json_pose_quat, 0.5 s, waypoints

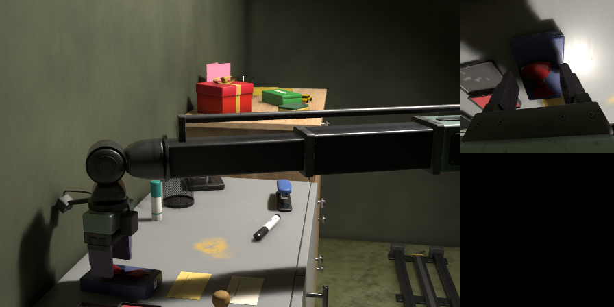R 834 322 853, 0 0 -100, -6 -100 0, 64. Base. Camera 445 1189 1286, 19 -95 -25, -98 -19 0
{"arm": {"position": [0.834, 0.322, 0.853], "rotation": [0.002, -1.000, 0.028, -0.002], "gripper": 0.064}, "base": [0.000, 0.000, 0.000]}

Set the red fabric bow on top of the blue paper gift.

{"arm": {"position": [0.834, 0.322, 0.910]}}
